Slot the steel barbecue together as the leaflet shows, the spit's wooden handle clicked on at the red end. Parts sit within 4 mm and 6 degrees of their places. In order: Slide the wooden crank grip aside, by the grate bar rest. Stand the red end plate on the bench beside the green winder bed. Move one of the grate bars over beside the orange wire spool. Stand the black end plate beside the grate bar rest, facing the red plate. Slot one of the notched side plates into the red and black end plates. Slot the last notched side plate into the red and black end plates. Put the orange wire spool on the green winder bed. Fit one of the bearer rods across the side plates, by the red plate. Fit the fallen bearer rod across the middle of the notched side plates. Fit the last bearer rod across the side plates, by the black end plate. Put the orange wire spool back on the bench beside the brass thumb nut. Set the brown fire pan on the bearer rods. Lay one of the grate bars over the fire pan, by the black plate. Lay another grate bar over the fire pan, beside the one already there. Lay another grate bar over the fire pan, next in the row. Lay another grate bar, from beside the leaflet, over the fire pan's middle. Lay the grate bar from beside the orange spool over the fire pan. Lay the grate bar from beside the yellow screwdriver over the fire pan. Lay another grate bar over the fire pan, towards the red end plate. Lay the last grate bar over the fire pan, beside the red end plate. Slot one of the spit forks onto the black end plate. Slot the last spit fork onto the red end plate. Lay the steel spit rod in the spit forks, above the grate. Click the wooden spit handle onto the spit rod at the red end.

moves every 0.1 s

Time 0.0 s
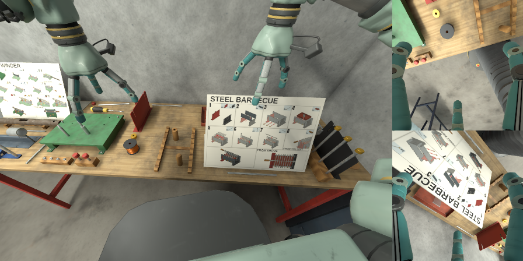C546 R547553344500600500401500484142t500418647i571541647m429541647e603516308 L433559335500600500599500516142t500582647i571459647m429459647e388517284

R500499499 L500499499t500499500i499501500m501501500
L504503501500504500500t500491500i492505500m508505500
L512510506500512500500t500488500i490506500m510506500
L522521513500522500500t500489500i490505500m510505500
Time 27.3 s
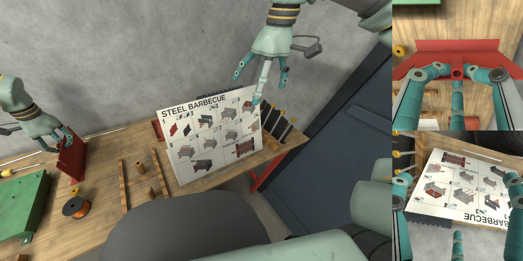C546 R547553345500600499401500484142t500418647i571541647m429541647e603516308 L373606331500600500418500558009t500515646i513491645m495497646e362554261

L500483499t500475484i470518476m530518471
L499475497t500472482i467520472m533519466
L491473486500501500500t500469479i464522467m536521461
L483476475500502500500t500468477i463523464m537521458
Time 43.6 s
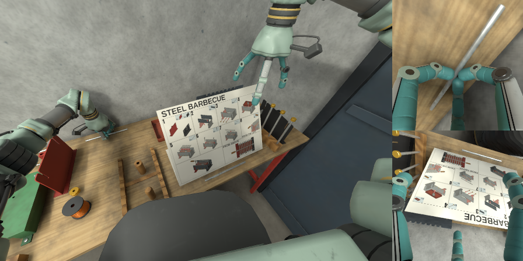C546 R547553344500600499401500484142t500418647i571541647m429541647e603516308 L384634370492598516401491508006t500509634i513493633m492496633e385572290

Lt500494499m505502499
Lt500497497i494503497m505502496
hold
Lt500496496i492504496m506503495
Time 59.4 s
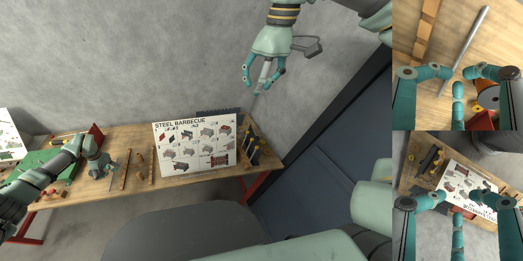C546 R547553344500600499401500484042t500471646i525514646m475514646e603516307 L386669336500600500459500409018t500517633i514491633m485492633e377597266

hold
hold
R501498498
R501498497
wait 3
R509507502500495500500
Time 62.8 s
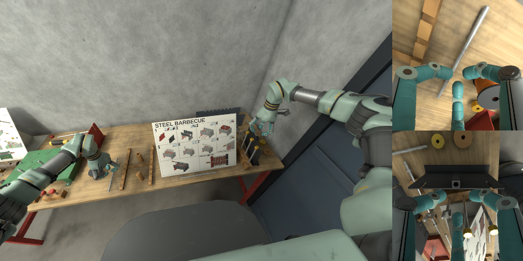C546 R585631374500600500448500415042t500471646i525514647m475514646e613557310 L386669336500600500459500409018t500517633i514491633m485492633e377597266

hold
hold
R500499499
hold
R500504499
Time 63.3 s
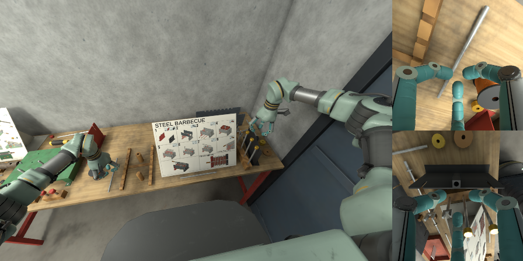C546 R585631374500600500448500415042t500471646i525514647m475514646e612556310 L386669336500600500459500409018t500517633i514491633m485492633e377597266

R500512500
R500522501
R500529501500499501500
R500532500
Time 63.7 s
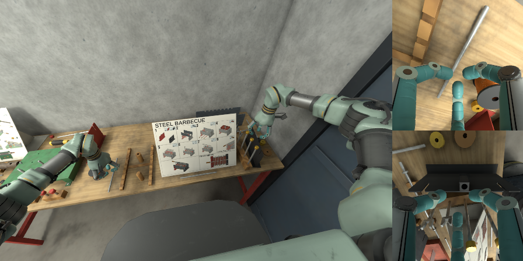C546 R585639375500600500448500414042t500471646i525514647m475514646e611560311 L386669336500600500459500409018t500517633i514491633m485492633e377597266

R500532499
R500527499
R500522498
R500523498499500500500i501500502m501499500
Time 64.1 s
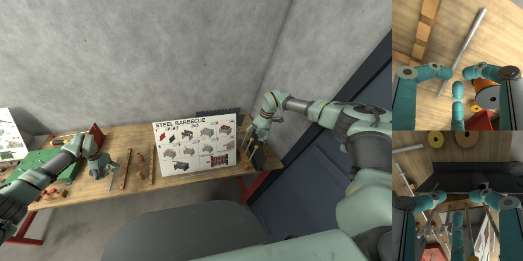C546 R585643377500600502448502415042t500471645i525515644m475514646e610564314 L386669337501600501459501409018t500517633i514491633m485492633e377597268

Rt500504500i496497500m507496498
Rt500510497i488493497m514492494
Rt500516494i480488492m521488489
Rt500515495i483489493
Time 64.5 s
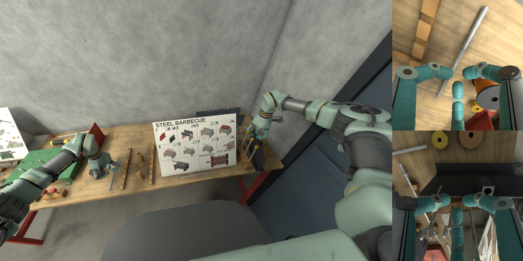C546 R585645378501600503448503415011t500483639i511507639m491505639e609565314 L387669337501600500459500409018t500517633i514491633m485492633e378597268

Rt500507500i493495498m506497497
Rt500492507i505503505m493504505
Rt500483508i522512511m481512509
R504501495t500485505i526514511
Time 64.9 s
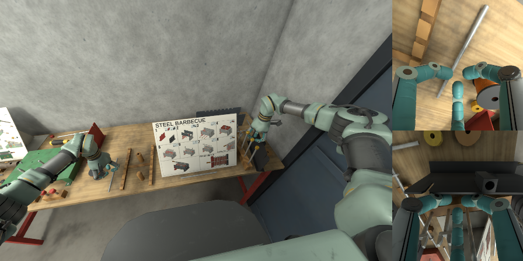C546 R584649375500600500448500414026t500477645i518511645m483510644e609566313 L386669336501600500459500409018t500517633i514491633m485492633e377597266

R503497498t500488503i515508505
Rt500495500
Rt500500499
R500498498t500501500i501499500
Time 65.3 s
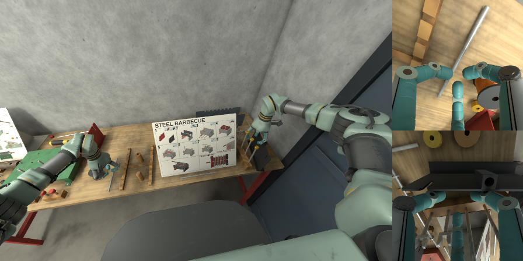C546 R584649375500600500448500415043t500471646i526517647m475514646e609566312 L386669336500600500459500409018t500517633i514491633m485492633e376597266

Ri501498500
R500496498
R500492499
R500488499i501498500
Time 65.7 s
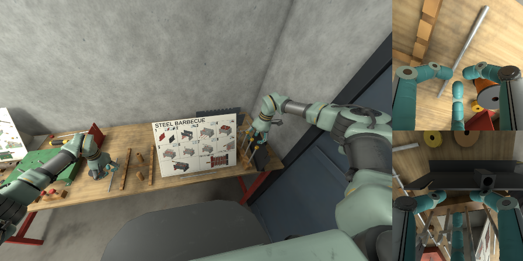C546 R584647375500600500448500415043t500471646i526516647m475514646e609566312 L386669336500600500459500409018t500517633i514491633m485492633e377597266

R501486499
R501486498
R501486499i502498500
R501483498
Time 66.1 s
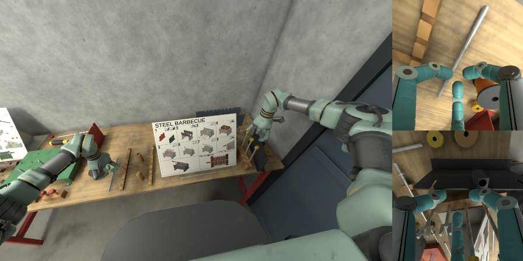C546 R585643375500600500448500415042t500471646i526514647m475514646e610563312 L386669336500600500459500409018t500517633i514491633m485492633e377597266

R500479498i501499500
R500481499i499501500
hold
hold
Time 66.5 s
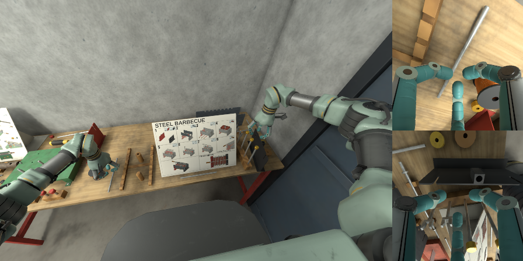C546 R585638375500600500448500415042t500471646i526514647m475514646e611560311 L386669336500600500459500409018t500517633i514491633m485492633e377597266

hold
hold
hold
R504492489
R509486480
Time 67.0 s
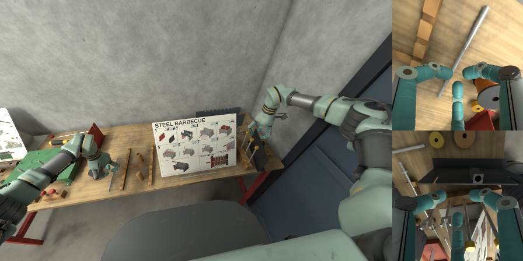C546 R585637373500600500448500415042t500471646i525514647m475514646e612560311 L386669336500600500459500409018t500517633i514491633m485492633e377597266

R514481472500501499500
R514482472
R510487480
R505493490500500500500
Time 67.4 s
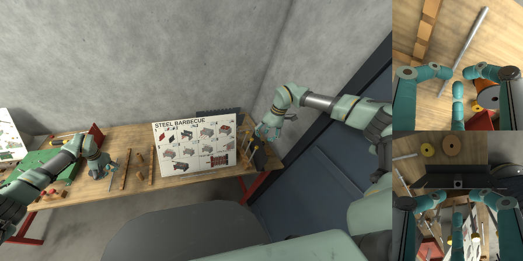C546 R590631366500600500447500415042t500471646i525514647m475514646e619557304 L386669336500600500459500409018t500517633i514491633m485492633e376597266

hold
hold
hold
hold
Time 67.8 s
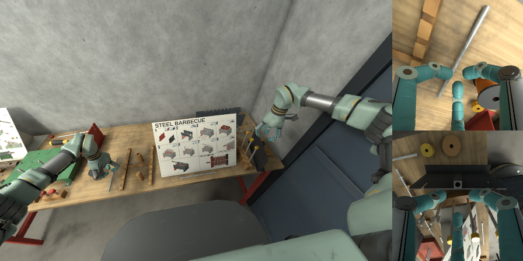C546 R590631365500600500448500415042t500471646i525514647m475514646e620557303 L386669336500600500459500409018t500517633i514491633m485492633e377597266

hold
R500507498
R500516499
R500527499
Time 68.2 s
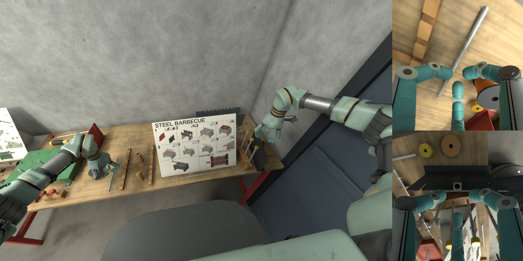C546 R590635366500600500448500415042t500471646i525514647m475514646e620558303 L386669336500600500459500409018t500517633i514491633m485492633e377597266

R500530499
R500531499
R500528498
R500522498
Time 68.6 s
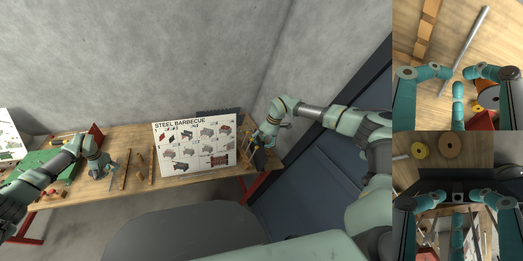C546 R590646365500600500448500415042t500471646i525514647m475514646e618563304 L386669336500600500459500409018t500517633i514491633m485492633e377597266

R500515498
R499507499
hold
hold
hold
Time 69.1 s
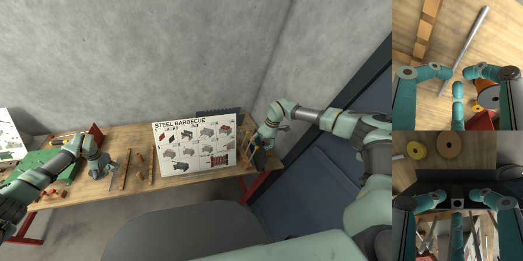C546 R590649366500600500448500415042t500471646i525514647m475514646e617565305 L386669336500600500459500409018t500517633i514491633m485492633e377597266

Rt500504500i496498500m503498500
Ri495497500m504498500
Rt500505500m504498500
Rt500504500i495497500m504498500
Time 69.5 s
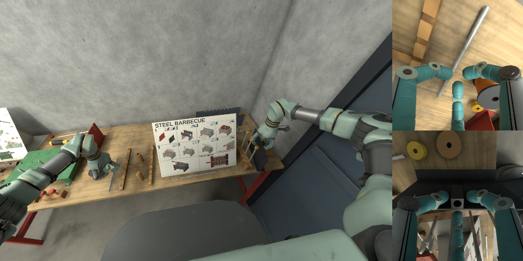C546 R590649366500600500448500415033t500476646i521512647m478512646e617565305 L386669336500600500459500409018t500517633i514491633m485492633e377597266

Rt500504500i495497500m504498500
Rt500504500i495497500m504498500
Rt500504500i495497500m504498500
Rt500504500i495497500m504498500
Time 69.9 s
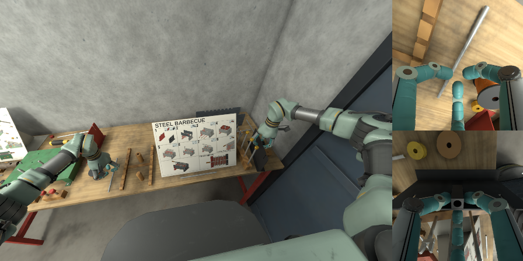C546 R590649365500600500448500415023t500481646i516509647m483510647e617565305 L386669336500600500459500409018t500517633i514491633m485492633e377597266

Rt500504500i499500499m504498500
Rt500499500m504497500
Rt500499500i500500499m504497500
Rm504497500
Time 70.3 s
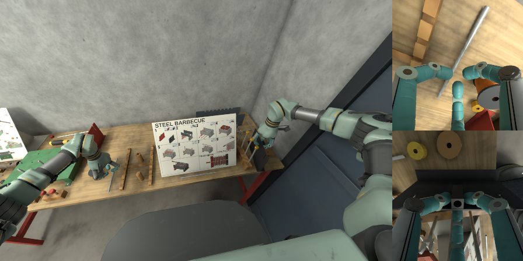C546 R590649366500600500448500415019t500481647i516509647m487507647e617565305 L386669336500600500459500409018t500517633i514491633m485492633e377597266

Rm504498500
Rm505498500
Rm505498500
Rm505497500
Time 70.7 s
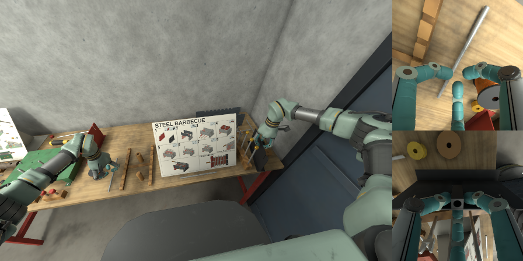C546 R590649366500600500448500415016t500480647i516509647m492505647e617565305 L386669336500600500459500409018t500517633i514491633m485492633e377597266

Rm505497500
Rt500511495i487493493m512493491
Rt500519491i477487486m521488483
Rt500525486i470483478m527484474
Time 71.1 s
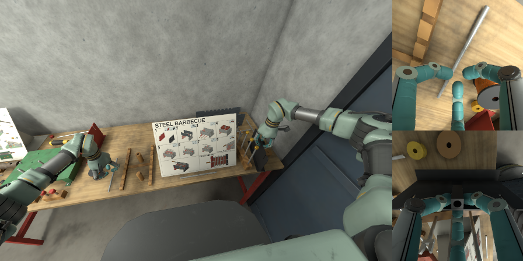C546 R590649365500600500448500415009t500484646i514508646m495503646e617565305 L386669336500600500459500409018t500517633i514491633m485492633e377597266

Rt500525485i470483476m529483472
Ri470482476
Ri469482475m529483471 L500497497
R500493498t500525484i468482474m530482470 L500490492500501500500
R500487498t500526484 L500480485500502500500
R500475498t500528482i466480471m532481467 L501468476500504500500
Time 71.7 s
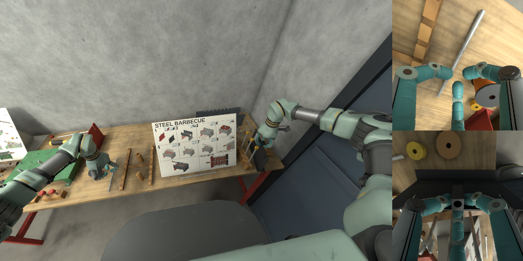C546 R590649365500600500447500415009t500484645i513508645m495503645e618565304 L386666333500600500458500409018t500517633i514491633m485492633e374596264

R498461498t500530479i463478465m535479461 L501459469500505500500
R496444495t500532477i462478463m536479459 L500454464500506500500
R495434492 L500453463500506499500
R494429490 L500454463500506499500
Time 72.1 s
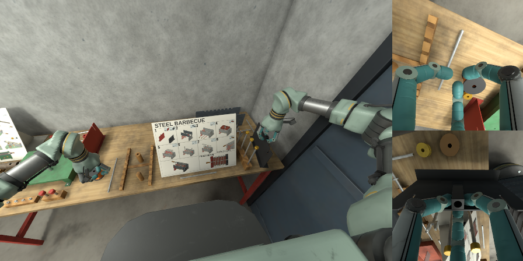C546 R589633364500600500447500415008t500485645i513508645m496503645e620558302 L386651322500600500452500412018t500517633i514491633m485492633e366587254

R494429489t500531478 L501455464500506499500
R494430489 L501461469499505500500
R493430489 L500469476499504500500
R488432488500500500500e498470498 L500481485
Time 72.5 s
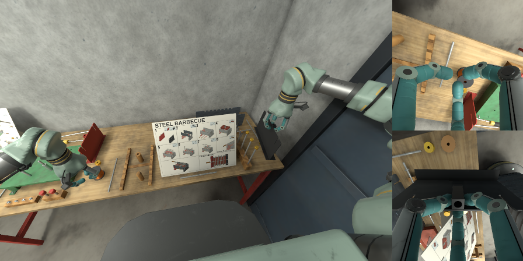C546 R587610361500600500448500415008t500485645i513508645m496503645e623548299 L387638312500600500446500416018t500517633i514491633m485492633e360578246

R480436486e495469500
R468443482
R457452479
R447464477
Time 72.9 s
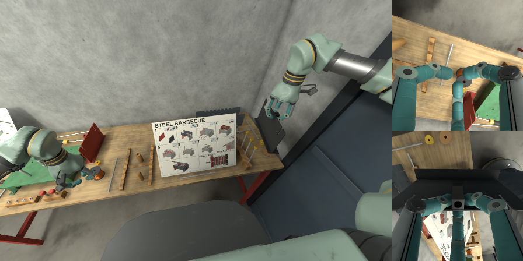C546 R578590356500600500447501415008t500485645i513508645m496503645e621538300 L387635310500600500446500416018t500517633i514491633m485492633e359577245

R442474476
R439481475
R438483475
R438484475
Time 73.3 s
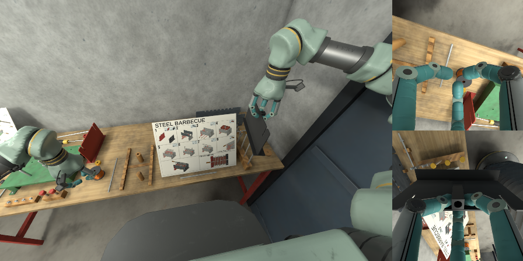C546 R557584348501600500447501415008t500485645i513508645m496503645e614534306 L387636310500600500446500416018t500517633i514491633m485492633e360577245

R439484475
R439484476
R439483476
R439483476
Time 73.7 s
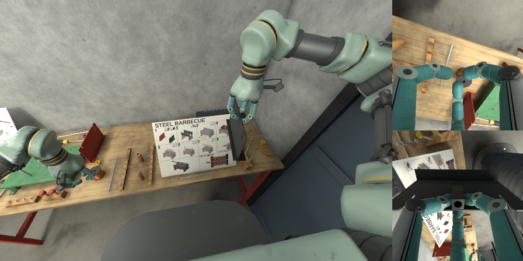C546 R536579340501600500448501415008t500485645i513508645m496503645e601531315 L387636310500600500446500416018t500517633i514491633m485492633e360577245

R439483475
R440484475
R440485474
R442491472
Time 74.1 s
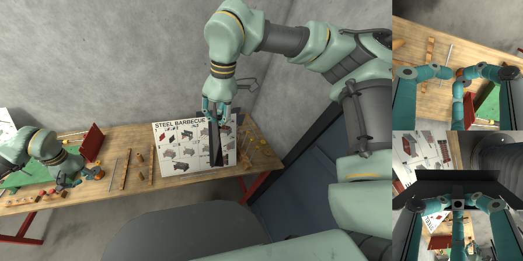C546 R514575332501600500447501415008t500485645i513508645m496503645e583527323 L387636310500600500446500416018t500517633i514491633m485492633e360577245

R444500469
R453515466
R463529464
R475541462i462478462m536479460
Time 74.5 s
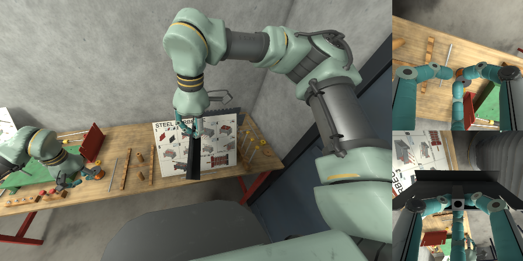C546 R496579321501600500447501415008t500485645i513508645m496503645e565530328 L387636310500600500446500416018t500517633i514491633m485492633e361577245

R482546463
R489542468
R492533475
R496517485
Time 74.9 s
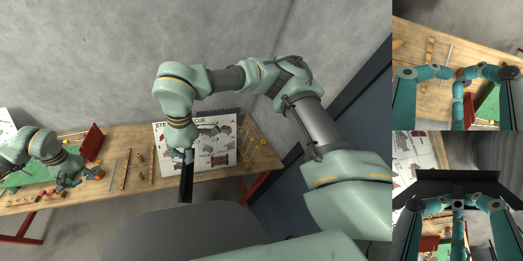C546 R490596310501600500447501415008t500485645i513508645m496503645e556542332 L388636310500600500446500416018t500517633i514491633m485492633e360577245

hold
R501498498
R502496499
hold
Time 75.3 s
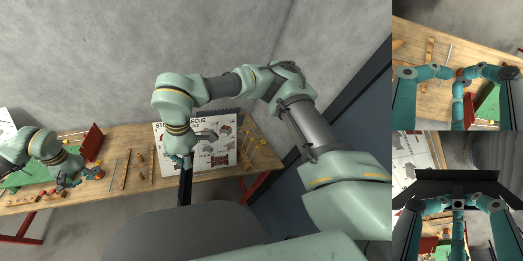C546 R490598308501600500447501415008t500485645i513508645m496503645e555544332 L388636310500600500446500416018t500517633i514491633m485492633e360577245

hold
hold
hold
R502496498
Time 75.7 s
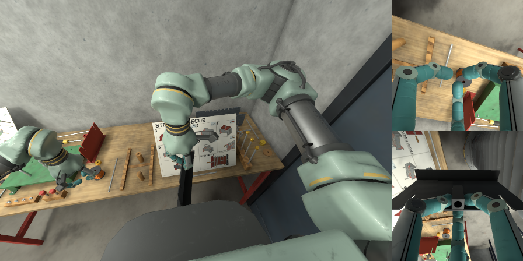C546 R490598308501600500447500415008t500485645i513508645m496503645e555544332 L387636310500600500446500416018t500517633i514491633m485492633e360577245

hold
hold
R502496499
Rt499531478m536480461
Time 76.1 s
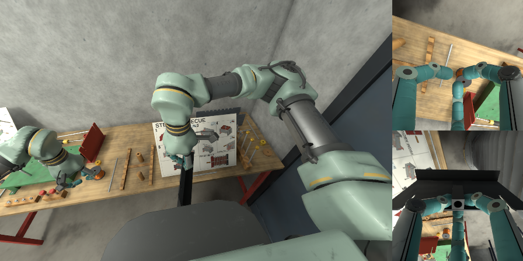C546 R490598308501600500447500415008t500485645i513508645m496503645e555544332 L387636310500600500446500416018t500517633i514491633m485492633e360577245

hold
B503503504
B511513515
B521526529
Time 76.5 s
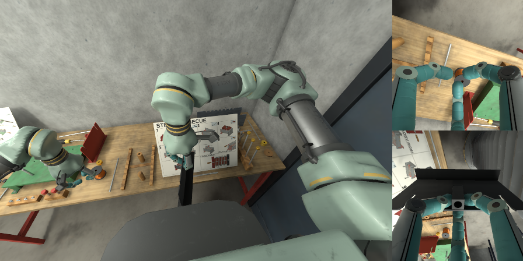C546 R489598309500600500447500415008t500485645i513508645m496503645e553544333 L387635311500600500446500416018t500517633i514491633m485492633e358577246

B529535540
B531536542
B526531535
B515519521
